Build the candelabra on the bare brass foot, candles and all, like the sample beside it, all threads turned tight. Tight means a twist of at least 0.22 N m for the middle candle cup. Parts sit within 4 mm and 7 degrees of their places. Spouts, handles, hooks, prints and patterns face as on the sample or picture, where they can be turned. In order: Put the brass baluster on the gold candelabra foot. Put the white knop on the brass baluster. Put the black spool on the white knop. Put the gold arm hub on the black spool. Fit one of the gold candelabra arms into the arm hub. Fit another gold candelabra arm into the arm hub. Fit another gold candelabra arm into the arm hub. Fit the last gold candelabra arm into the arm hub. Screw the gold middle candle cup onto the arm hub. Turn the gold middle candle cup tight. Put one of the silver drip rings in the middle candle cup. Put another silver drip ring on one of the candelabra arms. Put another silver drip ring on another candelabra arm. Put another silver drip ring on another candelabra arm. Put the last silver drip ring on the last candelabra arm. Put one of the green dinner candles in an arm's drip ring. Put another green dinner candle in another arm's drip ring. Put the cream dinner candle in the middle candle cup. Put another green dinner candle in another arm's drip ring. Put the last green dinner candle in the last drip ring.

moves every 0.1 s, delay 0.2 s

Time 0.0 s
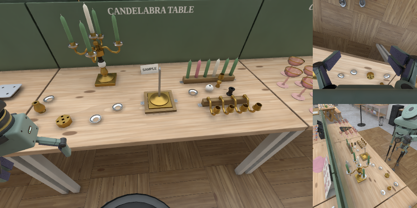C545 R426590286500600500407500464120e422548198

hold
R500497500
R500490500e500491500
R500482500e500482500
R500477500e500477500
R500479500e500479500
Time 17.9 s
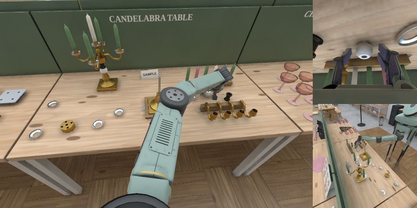C545 R583648424506585553401500511072e513585332

R500500500500499500468
hold
R500500500500500500500
hold
hold
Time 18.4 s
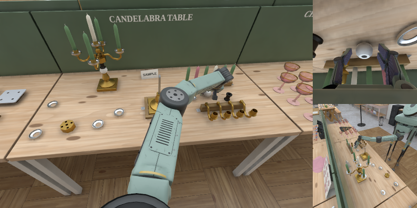C545 R583648424506584553401500510068e513585332

hold
hold
hold
R500498500
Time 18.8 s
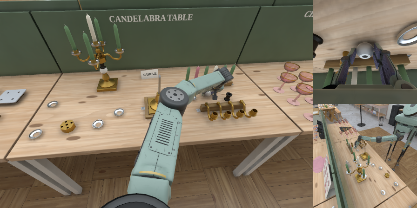C545 R583648424506584553401500511046e512585332

R499490499
R497478499
R487463496e478482504
R475454492e462476505
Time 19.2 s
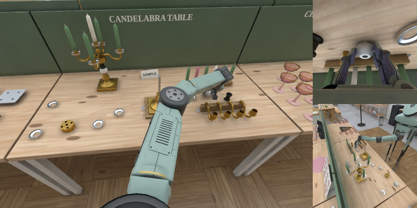C545 R583647424506584553401500511046e512584332

R464451488e451472504
R458452486e447473500
R455453485
R454456484
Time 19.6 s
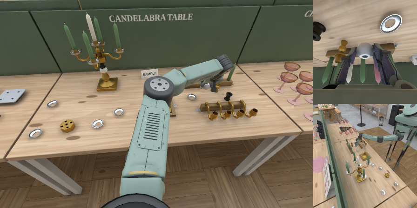C545 R574629421506584554401500511046e498574334

R453454484
R454455484
R453454485
R454455485
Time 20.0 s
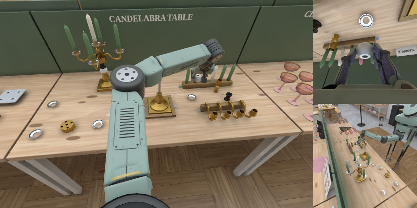C545 R556611414506584554401500511046e477564331

R452455484
R452458483
R448462483e462488477
R445467482e460492474
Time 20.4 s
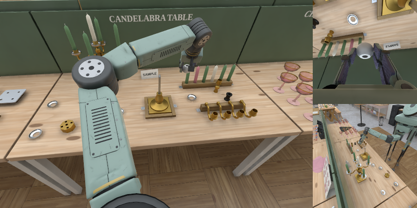C545 R536592408506584554401500511046e459554323

R445483482
R448497482
R462509487
R479515493
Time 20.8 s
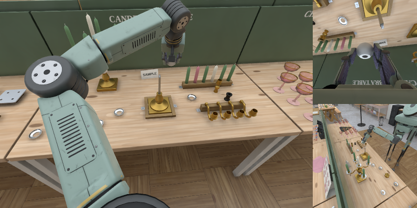C545 R514579400506584554401500511046e443550312

R492512498
hold
hold
hold
